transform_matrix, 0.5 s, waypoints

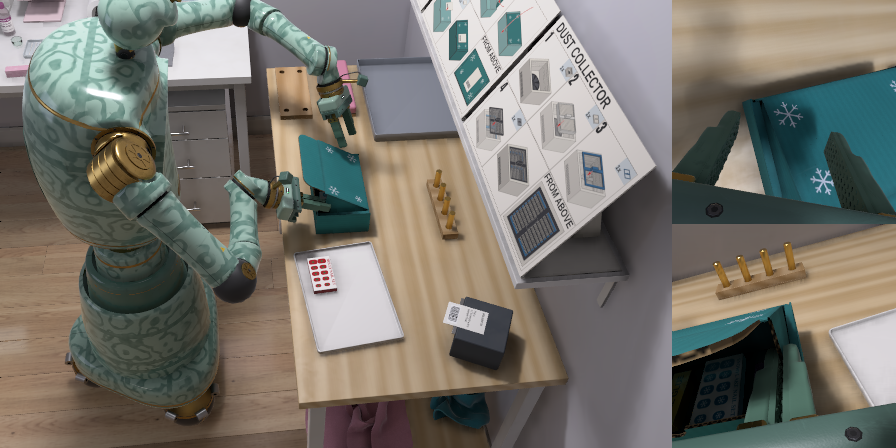R 510 -87 93, 94 -2 -34, -3 -100 -1, 2. L 591 113 137, 30 -40 -87, -45 -86 24, 69. Base. Camera 323 -1259 1348, 12 66 -74, 99 -13 4
right matrix: 0.338 -0.028 0.941 0.510 -0.019 -1.000 -0.023 -0.087 0.941 -0.010 -0.338 0.093; gripper: 0.002
left matrix: 0.841 -0.451 0.299 0.591 -0.320 -0.860 -0.397 0.113 0.436 0.239 -0.868 0.137; gripper: 0.069
base: 0.000 0.000 0.000

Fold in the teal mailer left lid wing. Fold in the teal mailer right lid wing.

right matrix: 0.348 -0.029 0.937 0.510 -0.022 -0.999 -0.023 -0.087 0.937 -0.013 -0.349 0.093; gripper: 0.000
left matrix: 0.826 -0.563 -0.031 0.611 -0.518 -0.736 -0.435 0.005 0.222 0.376 -0.900 0.115; gripper: 0.106
base: 0.000 0.000 0.001
